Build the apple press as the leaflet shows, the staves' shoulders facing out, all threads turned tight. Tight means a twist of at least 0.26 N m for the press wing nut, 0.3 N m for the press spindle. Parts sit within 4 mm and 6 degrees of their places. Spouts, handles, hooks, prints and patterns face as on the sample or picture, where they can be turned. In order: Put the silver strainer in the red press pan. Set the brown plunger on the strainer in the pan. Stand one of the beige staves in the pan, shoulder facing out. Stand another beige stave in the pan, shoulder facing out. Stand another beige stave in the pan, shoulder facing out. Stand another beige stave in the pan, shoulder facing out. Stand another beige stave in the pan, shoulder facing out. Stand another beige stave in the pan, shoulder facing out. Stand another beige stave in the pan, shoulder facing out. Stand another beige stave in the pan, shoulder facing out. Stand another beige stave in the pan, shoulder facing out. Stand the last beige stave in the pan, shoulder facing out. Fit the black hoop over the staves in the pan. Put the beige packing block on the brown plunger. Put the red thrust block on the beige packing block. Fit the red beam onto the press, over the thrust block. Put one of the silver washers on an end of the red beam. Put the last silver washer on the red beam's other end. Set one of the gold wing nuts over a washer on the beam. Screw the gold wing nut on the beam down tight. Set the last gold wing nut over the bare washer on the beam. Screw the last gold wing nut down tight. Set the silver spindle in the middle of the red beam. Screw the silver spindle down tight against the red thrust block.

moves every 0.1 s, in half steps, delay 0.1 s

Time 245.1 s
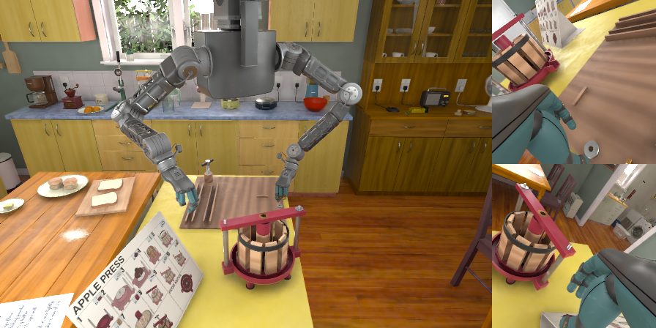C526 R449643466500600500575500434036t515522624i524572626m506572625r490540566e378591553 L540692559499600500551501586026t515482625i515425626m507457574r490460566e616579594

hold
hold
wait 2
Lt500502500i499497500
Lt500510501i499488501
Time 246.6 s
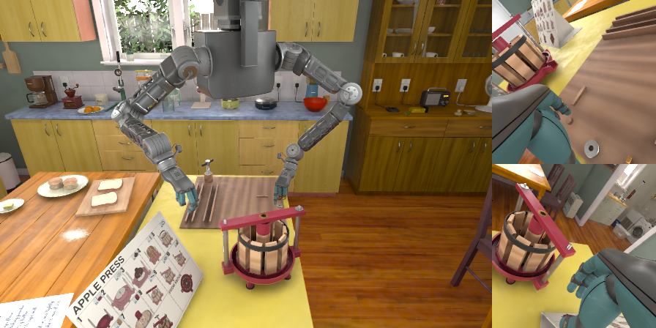C526 R449643466500600500575500434036t515522624i524572626m506572625r490540566e378591553 L540692559500600500552500585072t515512623i515394624m507457574r490460566e616579593

L500510500t500487502i500511502
L500510500t500486501i500511501
L500506500t500489500i500513496
Li500511491
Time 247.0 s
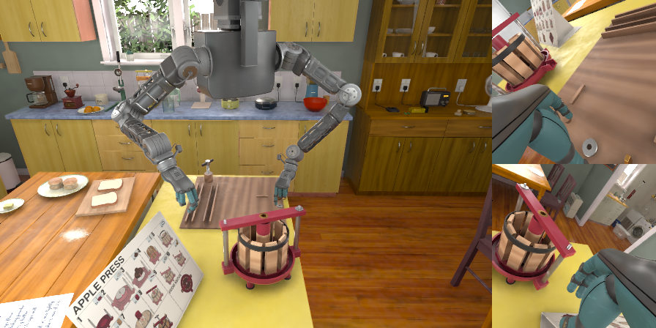C526 R449643466500600500575500434036t515522624i524572626m506572625r490540566e378591553 L540694559500600500552500585057t515502624i515405626m507457574r490460566e615580593

L500500500i501514483
Lt500500497i501511487
Lt500494493i500503493
Lt500489485i500502498
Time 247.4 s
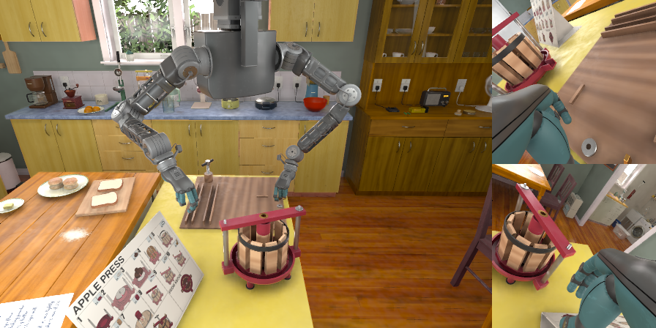C526 R449643466500600500575500434036t515522624i524572626m506572625r490540566e378591553 L540694559500600500552500585041t516496624i516423610m507457574r490460566e615580593

Lt500490484
Lt500494494
Lt500500502i501504499m500500498r500500498
Lt500498498i500501500m499500500r499500500
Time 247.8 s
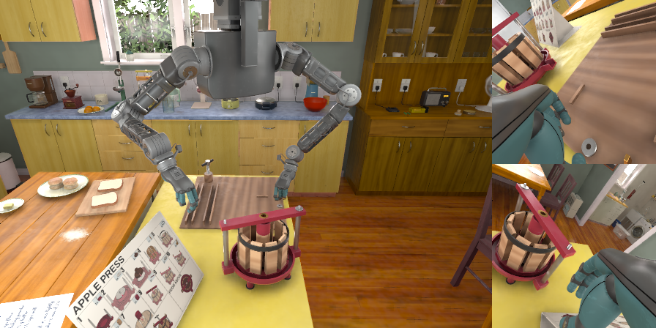C526 R449643466500600500575500434036t515522624i524572626m506572625r490540566e378591553 L540694559500600500552500585028t516484610i516425608m507457574r490460566e615580593

L500502500t500500498i500501500r500500499
L500504500t500497497i500502499m500500498r500500498
L498506499t500502500i500499500m500499500r500500501
L498508499t500500499i500501500m501500500r500500501
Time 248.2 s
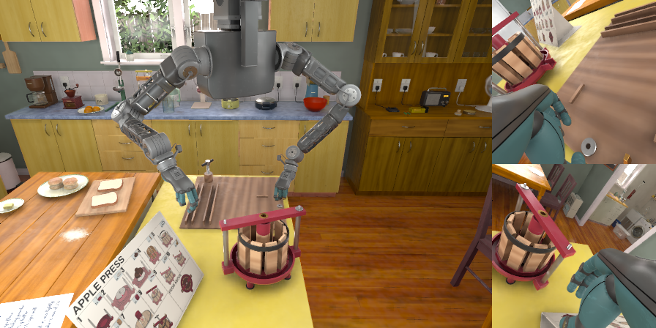C526 R449643466500600500575500434036t515522624i524572626m506572625r490540566e378591553 L540694559500600500552500585025t516482608i517427607m506457573r490460564e615580593

L498510499t500499498i499497501m500500502r500500502
L498512499
L498514499i500498500
L498516499
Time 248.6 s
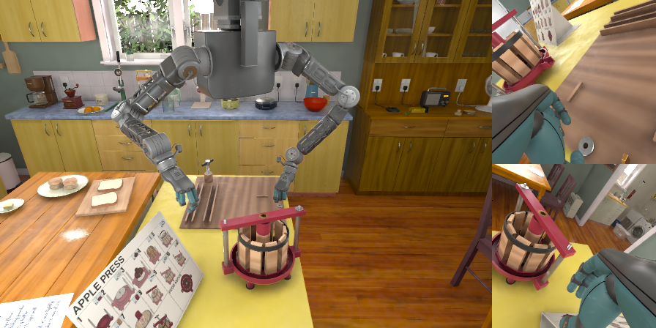C526 R449643466500600500575500434036t515522624i524572626m506572625r490540566e378591553 L539697559500600500552500585026t516481607i516425608m506457574r490460566e614582593

L500524500
L499534502
L500534500
L500526500
